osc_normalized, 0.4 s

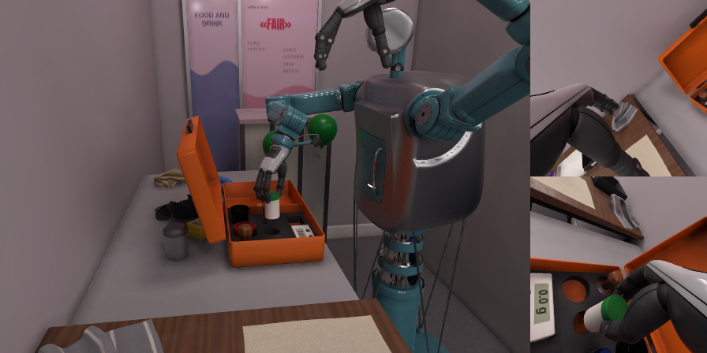R 456 90 946, 0 0 -100, 75 67 0, 37, tips 15 21 124, 21 73 125, 4 74 125. L 372 428 1315, 0 0 -100, -100 0 0, 96, tips 15 12 123, 21 -106 124, 4 -106 125. Base. Camera 626 1099 1340, -14 -94 -31, -99 15 0

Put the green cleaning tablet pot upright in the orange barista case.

[-0.003, 0.032, -0.211, 0.000, 0.000, 0.000, 0.52, 0.000, 0.000, 0.000, 0.000, 0.000, 0.000, 0.000, 0.000, 0.000, 0.000, 0.000, 0.000, 0.000, 0.000, 0.000, -1.00, 0.000, 0.000, 0.000, 0.000, 0.000, 0.000, 0.000, 0.000, 0.000, 0.000, 0.000, 0.000]
